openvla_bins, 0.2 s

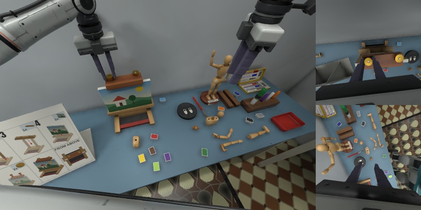R 264 -105 430, 0 63 77, -22 76 -62, 47. L -214 -129 538, 0 63 78, 95 -25 20, 30. Base. Camera 617, 0 -63 -78

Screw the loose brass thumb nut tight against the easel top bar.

128 128 128 128 128 128 94 128 128 128 129 181 192 1 128 128 128
